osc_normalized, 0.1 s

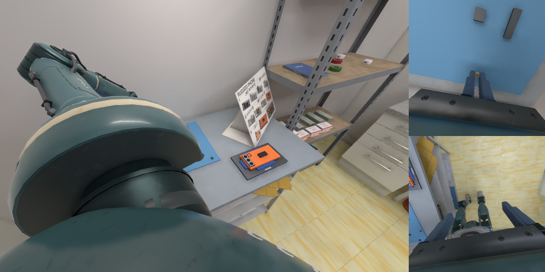R 328 -130 370, 0 0 -100, 0 -100 0, 110. L 96 719 47, 0 0 -100, -99 13 0, 10. Base. Head 58 43. Camera 73 71 564, 39 62 -68, 85 -53 0

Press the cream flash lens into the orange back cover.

[0.000, 0.000, 0.000, 0.000, 0.000, 0.000, -1.00, 0.098, -0.097, 0.051, 0.000, 0.000, 0.000, 1.00, 0.000, 0.000, 0.000, 0.000, 0.000]
